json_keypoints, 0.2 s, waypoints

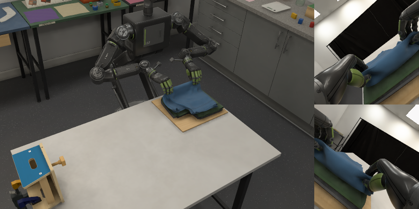R 463 -116 94, 58 16 -80, 78 16 60, 3, tips 17 41 123, 19 60 126, 3 57 126, -13 53 122, -28 53 109. L 462 70 91, 57 -15 -81, -79 16 -59, 2, tips 17 -41 123, 20 -60 126, 4 -58 125, -13 -53 122, -28 -53 110. Base. Camera 1794 -1176 1315, -64 46 -62, 56 83 5
{"right": {"points": [393.4, -135.7, 189.7, 454.4, -118.2, 87.2, 472.1, -114.6, 100.8], "thumb": [16.5, 40.9, 122.9], "index": [18.9, 59.7, 125.9], "middle": [3.5, 57.2, 125.5], "ring": [-12.8, 52.9, 122.3], "little": [-28.0, 53.4, 109.1]}, "left": {"points": [393.8, 88.7, 187.7, 453.3, 72.2, 84.2, 471.1, 68.6, 97.5], "thumb": [17.0, -41.4, 122.6], "index": [19.9, -60.3, 126.1], "middle": [3.9, -57.6, 125.5], "ring": [-12.7, -52.9, 122.1], "little": [-27.5, -53.4, 109.6]}, "base": [0.0, 0.0, 0.000]}

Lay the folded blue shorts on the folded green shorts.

{"right": {"points": [390.3, -135.1, 183.6, 449.7, -117.7, 80.3, 465.7, -114.5, 92.0], "thumb": [18.6, 67.3, 109.9], "index": [19.5, 40.4, 118.1], "middle": [4.5, 48.9, 121.4], "ring": [-12.3, 50.9, 122.0]}, "left": {"points": [390.7, 89.2, 181.3, 449.1, 72.8, 77.4, 465.2, 69.6, 88.8], "thumb": [18.8, -66.2, 110.4], "index": [19.7, -40.1, 118.0], "middle": [4.1, -49.2, 121.0], "ring": [-12.4, -51.2, 121.4], "little": [-27.4, -53.4, 109.6]}, "base": [-0.2, 0.3, 0.000]}
